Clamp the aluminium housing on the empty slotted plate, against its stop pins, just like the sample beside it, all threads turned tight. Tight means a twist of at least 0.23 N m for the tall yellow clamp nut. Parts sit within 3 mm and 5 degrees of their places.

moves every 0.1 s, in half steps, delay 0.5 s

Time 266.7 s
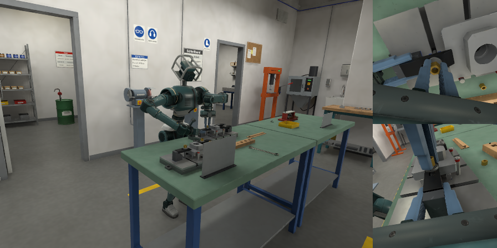C513 R541605651573521565567499425030e438556631 L549600659500600500599500513016e587548725

L500498500500500500510
hold
hold
hold
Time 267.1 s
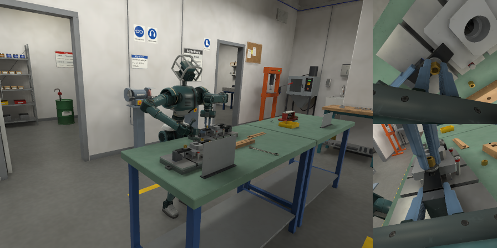C513 R541605651573522565567499425030e438556631 L550600659500600500596500471016e587548725

L500500500500494500500
L500500500500482500500
L500500500500462500500e500504500
L500500500500438500500
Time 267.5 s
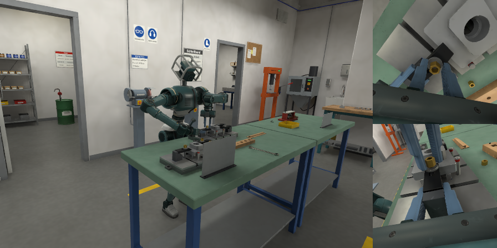C513 R541605651573522565567499425030e438556631 L550600659499600500596500471026e587548725

L500500500500416500500
L500500500500400500500
L500500500500390500500
L500500500500388500500
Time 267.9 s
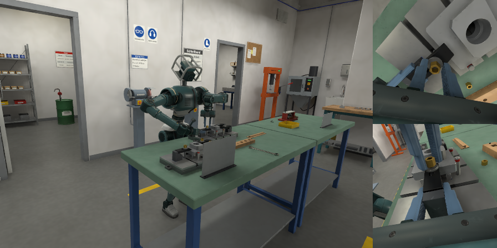C513 R541605651573522565567499425030e438556631 L550600659500600500598500480026e587548725

L500500500500388500500e500504500
L500500500500388500500
L500500500500388500500
L502500501500386500500
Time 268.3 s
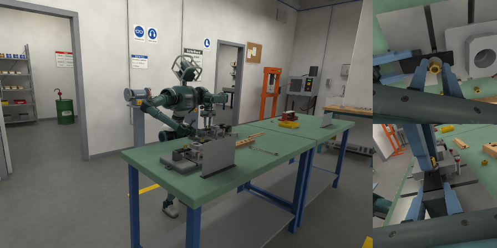C513 R541605651573522565567499425030e438557631 L549600659500600500591500542026e587548725

L502500501500388500500
L500500500500388500500
L500500500500388500500
L500500500500388500500e500508500
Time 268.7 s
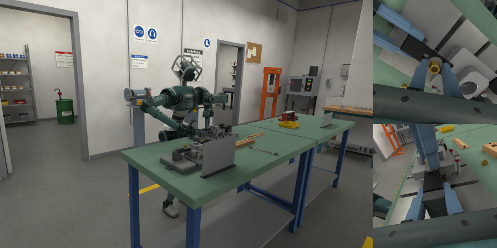C513 R541605651573521565567499425030e438556631 L549600659500600500541500591026e587548724

L500500500500388500500
L500502500500386500500
L501500498498388499500
L500500500498388499500
